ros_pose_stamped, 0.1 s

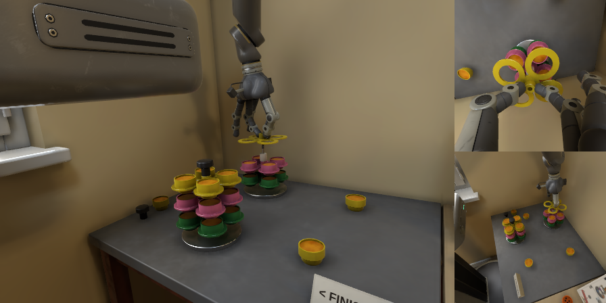R 658 151 197, 13 -4 -99, 29 96 0, 15, tips 0 -21 175, 30 95 176, 0 17 177, -30 95 175. Camera -59 -277 324, 76 61 -22, 61 -79 -8
pose: {position: {x: 0.6583, y: 0.1507, z: 0.1974}, orientation: {x: 0.149, y: 0.987, z: -0.009, w: 0.068}}
gripper: {position: 0.0147}
thumb: {thumb_x: 0.0000, thumb_y: -0.0206, thumb_z: 0.1749}
index: {index_x: 0.0303, index_y: 0.0949, index_z: 0.1757}
middle: {middle_x: 0.0000, middle_y: 0.0174, middle_z: 0.1771}
ring: {ring_x: -0.0303, ring_y: 0.0954, ring_z: 0.1753}

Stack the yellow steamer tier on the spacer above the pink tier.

pose: {position: {x: 0.6585, y: 0.1508, z: 0.1952}, orientation: {x: 0.149, y: 0.987, z: -0.009, w: 0.068}}
gripper: {position: 0.0002}
thumb: {thumb_x: 0.0000, thumb_y: -0.0077, thumb_z: 0.1699}
index: {index_x: 0.0303, index_y: 0.0950, index_z: 0.1756}
middle: {middle_x: 0.0000, middle_y: -0.0022, middle_z: 0.1689}
ring: {ring_x: -0.0303, ring_y: 0.0950, ring_z: 0.1755}
